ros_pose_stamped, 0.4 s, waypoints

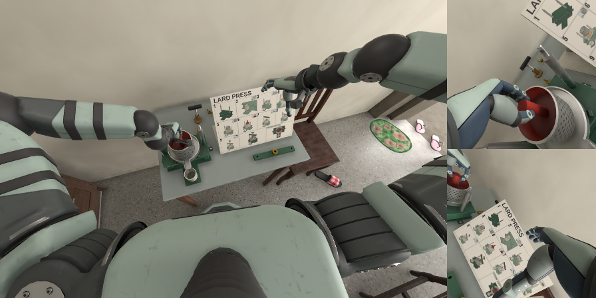R 450 -235 348, 0 0 -100, 91 41 0, 81, tips 13 -25 94, 17 104 95, 4 104 96, -10 104 93. L 460 135 186, 3 -1 -100, -100 4 -3, 16, tips 13 -24 105, 20 -52 106, 6 -53 105, -8 -36 47. Base. Head -8 64. Camera 116 -9 738, 43 -6 -90, -14 -99 0
right_pose: {position: {x: 0.4497, y: -0.2350, z: 0.3485}, orientation: {x: 0.544, y: 0.839, z: 0.002, w: 0.000}}
right_gripper: {position: 0.0806}
right_thumb: {thumb_x: 0.0131, thumb_y: -0.0252, thumb_z: 0.0942}
right_index: {index_x: 0.0173, index_y: 0.1040, index_z: 0.0947}
right_middle: {middle_x: 0.0035, middle_y: 0.1037, middle_z: 0.0960}
right_ring: {ring_x: -0.0104, ring_y: 0.1045, ring_z: 0.0927}
left_pose: {position: {x: 0.4600, y: 0.1345, z: 0.1861}, orientation: {x: -0.693, y: 0.721, z: -0.012, w: 0.007}}
left_gripper: {position: 0.0161}
left_thumb: {thumb_x: 0.0125, thumb_y: -0.0238, thumb_z: 0.1046}
left_index: {index_x: 0.0205, index_y: -0.0517, index_z: 0.1059}
left_middle: {middle_x: 0.0056, middle_y: -0.0534, middle_z: 0.1053}
left_ring: {ring_x: -0.0083, ring_y: -0.0361, ring_z: 0.0470}
base: {forward: 0.0000, left: 0.0000, turn_left: 0.000}
head: {pan: -0.140, tilt: 1.118}

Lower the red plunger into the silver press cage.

right_pose: {position: {x: 0.4494, y: -0.2349, z: 0.3486}, orientation: {x: 0.544, y: 0.839, z: 0.002, w: 0.000}}
right_thumb: {thumb_x: 0.0131, thumb_y: -0.0251, thumb_z: 0.0942}
right_ring: {ring_x: -0.0103, ring_y: 0.1045, ring_z: 0.0927}
left_pose: {position: {x: 0.4598, y: 0.1348, z: 0.1767}, orientation: {x: -0.693, y: 0.721, z: -0.012, w: 0.008}}
left_gripper: {position: 0.0009}
left_thumb: {thumb_x: 0.0153, thumb_y: -0.0450, thumb_z: 0.0975}
left_index: {index_x: 0.0180, index_y: -0.0397, index_z: 0.1018}
left_middle: {middle_x: 0.0051, middle_y: -0.0437, middle_z: 0.1013}
left_ring: {ring_x: -0.0083, ring_y: -0.0362, ring_z: 0.0470}
head: {pan: -0.140, tilt: 1.117}
